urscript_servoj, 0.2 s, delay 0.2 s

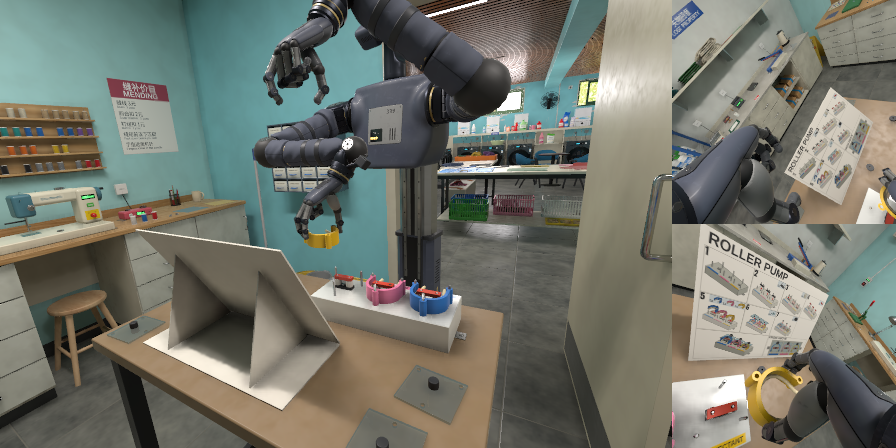R joints 72 9 -94 108 41 -112 124, 448 12 205, 0 0 -100, 87 -50 0, 76, tips 15 1 125, 23 92 126, 6 93 125, -10 43 56, -22 42 51. L joints 85 27 -48 97 63 -102 35, 572 102 501, 0 0 -100, -94 34 0, 41, tips 15 -8 117, 15 -85 119, 6 -43 74, -10 -40 66, -21 -39 59. Torso joints 871. Base. Camera 994 553 415, -72 -65 -25, -65 75 -7
servoj([1.2560, 0.1615, -1.6322, 1.8891, 0.7135, -1.9567, 2.1591]) # right
rq_move(52) # right
set_thumb([0.015, 0.001, 0.125]) # right
set_index([0.023, 0.092, 0.126]) # right
set_middle([0.006, 0.093, 0.125]) # right
set_ring([-0.010, 0.043, 0.056]) # right
set_little([-0.022, 0.042, 0.051]) # right
servoj([1.4794, 0.4726, -0.8344, 1.6883, 1.0930, -1.7798, 0.6151]) # left
rq_move(147) # left
set_thumb([0.015, -0.008, 0.117]) # left
set_index([0.015, -0.085, 0.119]) # left
set_middle([0.006, -0.043, 0.074]) # left
set_ring([-0.010, -0.040, 0.066]) # left
set_little([-0.021, -0.039, 0.059]) # left
set_torso([0.871])
set_base([0.000, 0.000, 0.0000])

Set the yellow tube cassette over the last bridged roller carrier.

servoj([1.2914, 0.0055, -1.6842, 1.6876, 0.8797, -2.0116, 2.4454]) # right
rq_move(92) # right
set_thumb([0.015, 0.018, 0.125]) # right
set_index([0.023, 0.083, 0.126]) # right
set_middle([0.006, 0.084, 0.124]) # right
set_ring([-0.011, 0.042, 0.057]) # right
set_little([-0.021, 0.041, 0.052]) # right
rq_move(145) # left
set_middle([0.006, -0.044, 0.073]) # left
set_base([0.000, 0.000, -0.0002])
